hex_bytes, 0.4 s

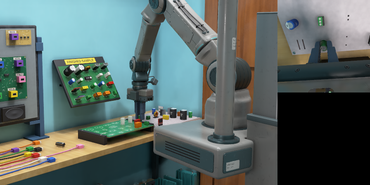R 7 386 1825, 1 100 -1, 75 -1 -66, 14. Base. Camera 407, 0 15 99, 100 0 0

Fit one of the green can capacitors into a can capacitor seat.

7FA8066E7800800800FFF800800800
